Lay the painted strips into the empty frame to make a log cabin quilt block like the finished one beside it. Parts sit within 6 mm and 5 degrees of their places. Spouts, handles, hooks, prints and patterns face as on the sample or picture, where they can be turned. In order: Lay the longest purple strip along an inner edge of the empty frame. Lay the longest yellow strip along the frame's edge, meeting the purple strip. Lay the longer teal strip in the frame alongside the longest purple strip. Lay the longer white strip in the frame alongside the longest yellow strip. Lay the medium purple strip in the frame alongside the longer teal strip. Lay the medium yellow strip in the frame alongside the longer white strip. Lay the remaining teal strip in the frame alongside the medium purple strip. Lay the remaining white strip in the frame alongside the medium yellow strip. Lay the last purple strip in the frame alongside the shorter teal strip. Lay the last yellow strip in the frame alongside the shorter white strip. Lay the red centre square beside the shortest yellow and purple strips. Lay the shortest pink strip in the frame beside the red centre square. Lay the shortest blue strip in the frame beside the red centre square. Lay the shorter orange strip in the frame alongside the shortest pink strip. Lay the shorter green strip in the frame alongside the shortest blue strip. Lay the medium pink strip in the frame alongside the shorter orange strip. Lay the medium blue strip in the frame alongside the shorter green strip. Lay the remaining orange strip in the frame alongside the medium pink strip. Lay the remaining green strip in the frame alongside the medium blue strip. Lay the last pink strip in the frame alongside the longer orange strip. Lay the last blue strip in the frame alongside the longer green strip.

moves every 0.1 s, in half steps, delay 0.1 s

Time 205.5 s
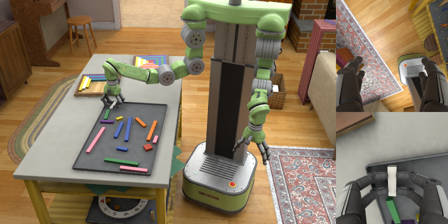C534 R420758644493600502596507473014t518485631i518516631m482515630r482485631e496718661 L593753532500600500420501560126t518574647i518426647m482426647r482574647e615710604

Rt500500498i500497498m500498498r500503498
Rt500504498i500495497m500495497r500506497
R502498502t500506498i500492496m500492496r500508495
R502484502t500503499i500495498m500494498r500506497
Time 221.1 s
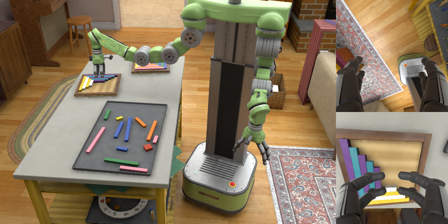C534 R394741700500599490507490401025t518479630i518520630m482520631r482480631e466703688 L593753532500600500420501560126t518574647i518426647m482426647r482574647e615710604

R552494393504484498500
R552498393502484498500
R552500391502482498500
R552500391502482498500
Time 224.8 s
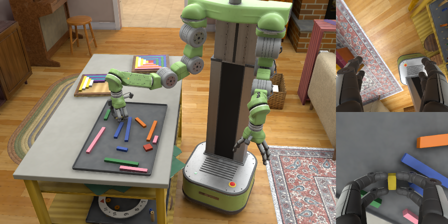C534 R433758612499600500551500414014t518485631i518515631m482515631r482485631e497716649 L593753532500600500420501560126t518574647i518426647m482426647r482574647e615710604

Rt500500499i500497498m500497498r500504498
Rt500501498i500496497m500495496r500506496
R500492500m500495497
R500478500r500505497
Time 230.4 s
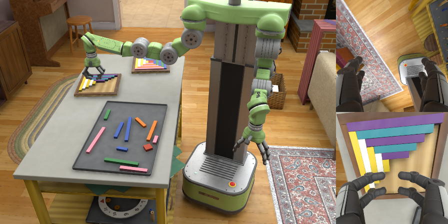C534 R386743698498600500600502494024t518480631i518520631m482520631r482480631e461687685 L593753532500600500420501560126t518574647i518426647m482426647r482574647e615710604

R571484389498524498500
R573492385498524498500
R571498385500524496500
R571500385500524496500
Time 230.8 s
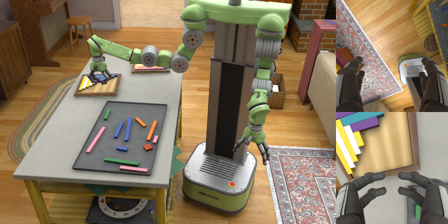C534 R400740676498600500598502478024t518480631i518520631m482520631r482480631e474695674 L593753532500600500420501560126t518574647i518426647m482426647r482574647e615710604

R571500387498524498500
R571500387498524498500e553512457
R571500385498524498500e554496459 Le500498500
R571500385500524498500
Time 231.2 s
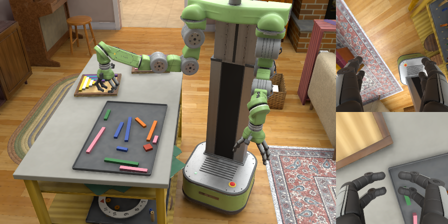C534 R414739652498600500592502462024t518480631i518520631m482520631r482480631e486700664 L593753532500600500420501560126t518574647i518426647m482426647r482574647e615710604

R573502385500524496500
R571500385498524498500
R571498385498524498500
R571498387498524498500
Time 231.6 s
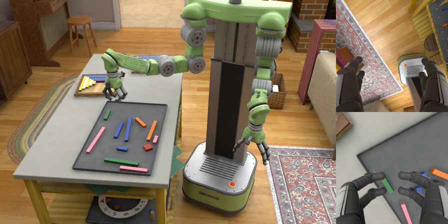C534 R428740628499600500584501446024t518480631i518520631m482520631r482480631e496701656 L593753532500600500420501560126t518574647i518426647m482426647r482574647e615710604

R571498387500524498500
R571500387500522498500
R569500385498522498500
R569500387498524498500
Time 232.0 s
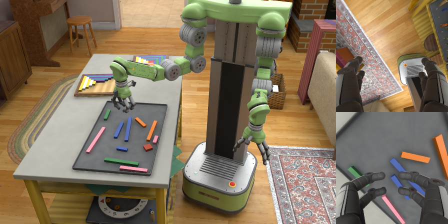C534 R443740604499600501574501433024t518480631i518520631m482520631r482480631e501704648 L593753532500600500420501560126t518574647i518426647m482426647r482574647e615710604

R569498387498524500500
R569498387498522500500
R571498389498522500500
R571498389498524498500
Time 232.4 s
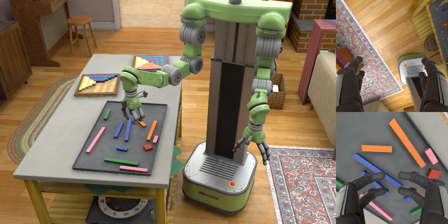C534 R457740580499600501562501421024t518480631i518520631m482520631r482480631e504705636 L593753532500600500420501560126t518574647i518426647m482426647r482574647e615710604

R566498394498524498500
R561498400498520500500
R551498419498516500500
R538496443496512500500
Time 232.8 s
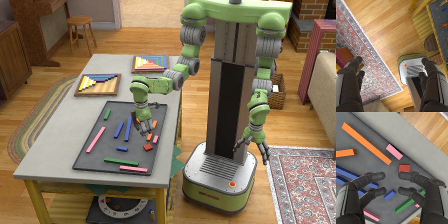C534 R471740558499600501548501412024t518480631i518520631m482520631r482480631e506705622 L593753532500600500420501560126t518574647i518426647m482426647r482574647e615710604

R520496467496508500500
R509498487
hold
hold
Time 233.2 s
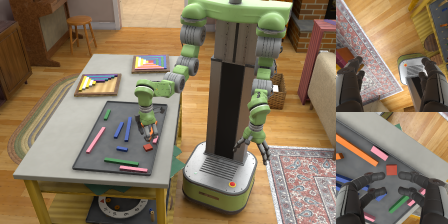C534 R475740551499600500544500410024t518480631i518520631m482520631r482480631e507705616 L593753532500600500420500560126t518574647i518426647m482426647r482574647e615710604

hold
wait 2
R498498504
hold
R498498504
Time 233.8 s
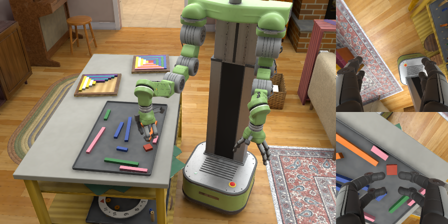C534 R474740552499600500544500410024t518480631i518520631m482520631r482480631e507705616 L593753532500600500420500560126t518574647i518426647m482426647r482574647e615710604

hold
hold
R500510502t500498500i500502500m500502500r500498500
R500520502t500492500i500508500m500508500r500492500
R500530502t500491501i500509500m500509500r500491500
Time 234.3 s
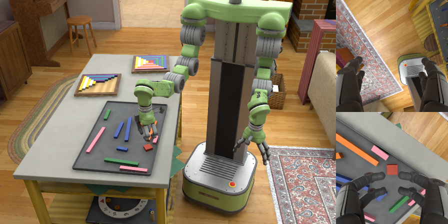C534 R474741552499600500544500410025t518479631i518520631m482520631r482479631e507706616 L593753532500600500420500560126t518574647i518426647m482426647r482574647e615710604

R500536502t500493500
R502542504
R502542504500502500500
R502542502
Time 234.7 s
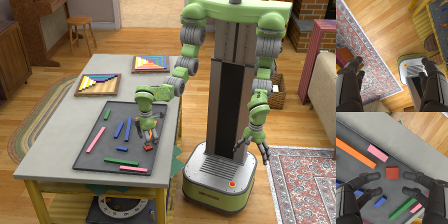C534 R474748552499600500544500410042t518471631i518529631m482529631r482471631e507712617 L593753532500600500420500560126t518574647i518426647m482426647r482574647e615710604

R500538502
R500532502
R500522502
R500512502
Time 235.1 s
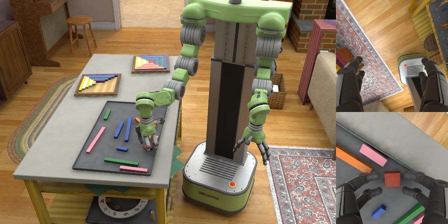C534 R474757552500600500543500410043t518470631i518529631m482529631r482471631e507717618 L593753532500600500420500560126t518574647i518426647m482426647r482574647e615710604

hold
hold
hold
Rt500508500i500495500m500495500r500505500
hold
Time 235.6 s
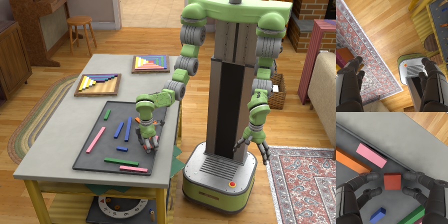C534 R474758552499600500543500410043t518470631i518529631m482529631r482471631e507718618 L593753532500600500420500560126t518574647i518426647m482426647r482574647e615710604

Ri500495500m500495500r500505500
Ri500495500m500495500r500506500
Rt500496500i500499500m500495500r500505500
Rm500500499r500502500
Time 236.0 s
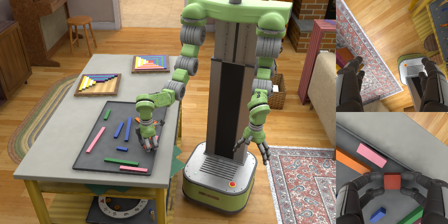C534 R474758552499600500543500410032t518477631i518525631m482524631r482477631e507718618 L593753532500600500420500560126t518574647i518426647m482426647r482574647e615710604

Rt500499499i500496498m500497498r500503498
Rt500503498i500493497m500495497r500506497
Rm500494498
hold
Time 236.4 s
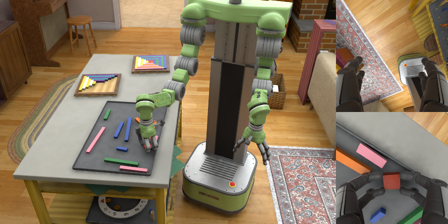C534 R474758552499600500543500410031t518475630i518522630m482523630r482478630e507718618 L593753532500600500420500560126t518574647i518426647m482426647r482574647e615710604

R500492502i500497500
R500478502i500496499m500494498r500506498
R499458506t500503499
R494444515t500504499i500495498m500493497r500508497
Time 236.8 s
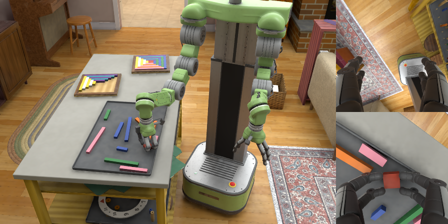C534 R474755552499600500543500410030t518475630i518521630m482523630r482478630e507717618 L593753532500600500420500560126t518574647i518426647m482426647r482574647e615710604

R484438534500502500500i500494498m500492497
R470442556500504500500
R457452580500506500500i500494497
R446464601502508498500
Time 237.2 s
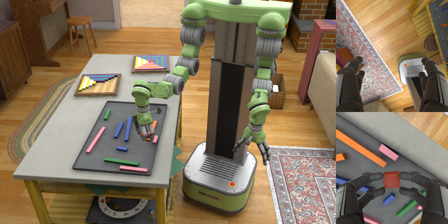C534 R469744560499600499542500409030t518476630i518522630m482523630r482478630e506711621 L593753532500600500420500560126t518574647i518426647m482426647r482574647e615710604

R439478614502510498500
R435490616502510500500
R435498616502510500500
R437500616502510500500
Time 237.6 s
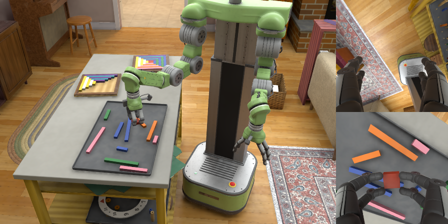C534 R457740583500600499536499407030t518476630i518521630m482523630r482478631e505706635 L593753532500600500420500560126t518574647i518426647m482426647r482574647e615709604

R437500616502510500500
R437500616502510502500
R435500618502510502500
R437500616502508500500
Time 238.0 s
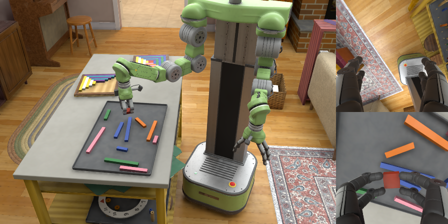C534 R444740607500600499529499404030t518476630i518521630m482523630r482478631e503705647 L593753532500600500420500560126t518574647i518426647m482426647r482574647e615710604

R437500616500508500500
R437500614500510500500
R437500616502510502500
R437498614502510502500
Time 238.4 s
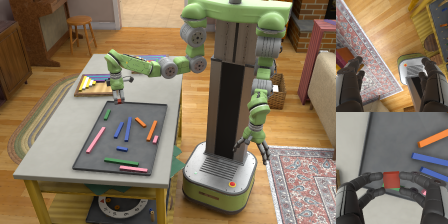C534 R430740631500600499522499403030t518476630i518521630m482523630r482478631e498705656 L593753532500600500420500560126t518574647i518426647m482426647r482574647e615710604

R439498614502510502500
R439498616502510502500
R439498614500508502500
R437498614500508502500
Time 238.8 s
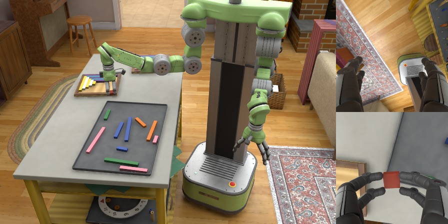C534 R417740654500600500516500401030t518476630i518521630m482523630r482478631e490703663 L593753532500600500420500560126t518574647i518426647m482426647r482574647e615710604

R437498614502510502500
R437498614502510502500
R439496614500510502500
R439498614500510502500
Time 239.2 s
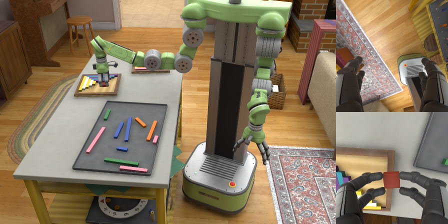C534 R403740678501600500509499400030t518476630i518521630m482523630r482478631e478700672 L593753532500600500420500560126t518574647i518426647m482426647r482574647e615710604

R440496610500510502500
R446496601502508502500
R455496582502506504500
R469498558500504504500
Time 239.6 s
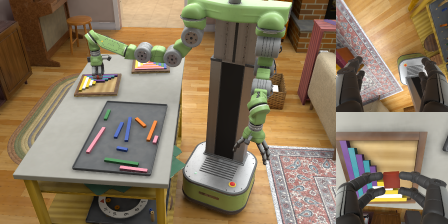C534 R392740700501600499503499400030t518476630i518521630m482523630r482478631e466694684 L593753533500600500420501560126t518574647i518426647m482426647r482574647e615710604

R482496534
R493496513502502502500
R500498502
hold
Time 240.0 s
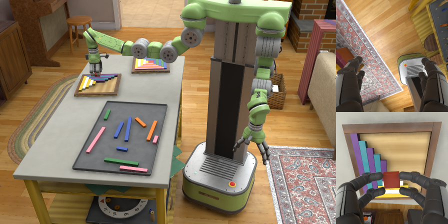C534 R388740707500600500501500400030t518476630i518521630m482523630r482478631e462690688 L593753532500600500420501560126t518574647i518426647m482426647r482574647e615710604

R502498500500500502500
hold
Re502462500
hold
hold
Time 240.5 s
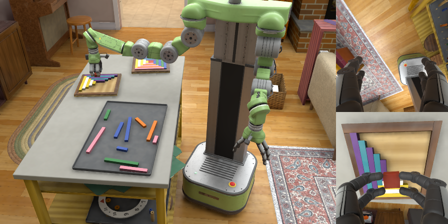C534 R388740707500600500501500400030t518476630i518521630m482523630r482478631e462690688 L593753532500600500420501560126t518574647i518426647m482426647r482574647e615710604

R504518498500502500500
R505538495500506500500
R505550495
R506546497500504500500
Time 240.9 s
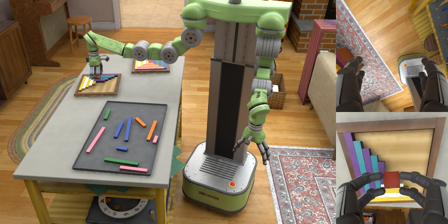C534 R388745706500600500498500400030t518476630i518521630m482523630r482478631e462693688 L593753532500600500420501560126t518574647i518426647m482426647r482574647e615710604

R506538497
R504530500
R502520502
R500512502
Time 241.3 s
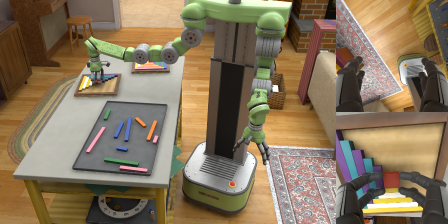C534 R388753705500600500497500400030t518476630i518521630m482523630r482478631e463698687 L593753532500600500420501560126t518574647i518426647m482426647r482574647e615710604

R497504506
R497500506
hold
R502498502
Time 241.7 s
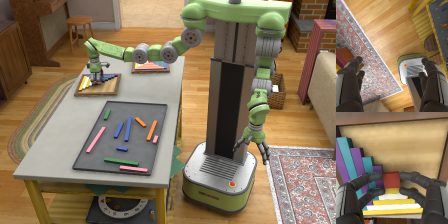C534 R387755706500600500497500400030t518476630i518521630m482523630r482478631e462697688 L593753532500600500420501560126t518574647i518426647m482426647r482574647e615710604

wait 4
R504496500
hold
Rm500491496
hold
hold
R504500502t500502499i500497499m500496498r500504498
Rt500500499i500500501m500500501r500501500
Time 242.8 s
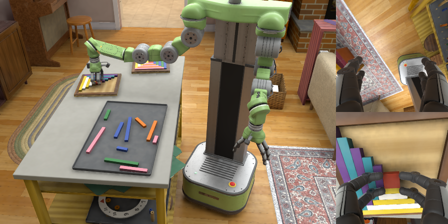C534 R388754706500600500497500400030t518476630i518521630m482523630r482478631e462697688 L593753532500600500420501560126t518574647i518426647m482426647r482574647e615710604

Rt500499500i500501500m500501500r500499500
R502494500t500498500i500502500m500502500r500498500
R502484500t500497500i500503499m500503499r500497500
R504472500t500495500i500507500m500506500r500494500
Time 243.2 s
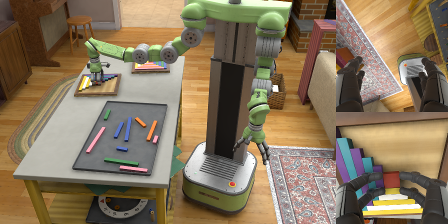C534 R388754706500600500497500400031t518475630i518522630m482523630r482477631e463698688 L593753532500600500420501560126t518574647i518426647m482426647r482574647e615710604

R509460491
R516452480500502500500t500498501r500496500
R527450457
R538456433500502500500
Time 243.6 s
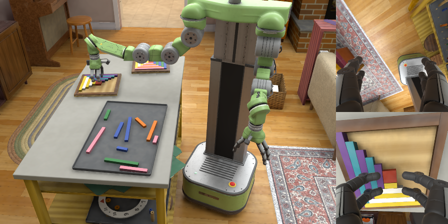C534 R389747704500600500497500400042t518470630i518528630m482529630r482472631e464696687 L593753532500600500420501560126t518574647i518426647m482426647r482574647e615710604

R551466407500504500500
R561476390
R569488383498504498500
R569494383498504496500
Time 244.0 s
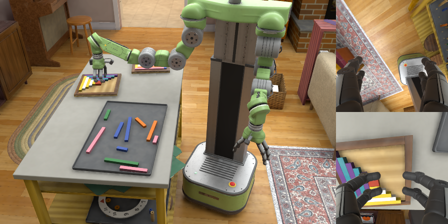C534 R398740687498600501495501400042t518470631i518529630m482529630r482471631e473701677 L593753532500600500420501560126t518574647i518426647m482426647r482574647e615710604

R567500383498504496500
R567500381500504498500
R567500381500504498500
R567500381500504498500
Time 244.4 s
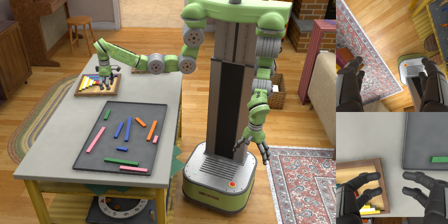C534 R412740662499600500492500400042t518470631i518529630m482529630r482471631e484705667 L593753532500600500420501560126t518574647i518426647m482426647r482574647e615710604

R567500381498504498500
R569500383498504498500
R569498383498504498500
R567500381500504498500
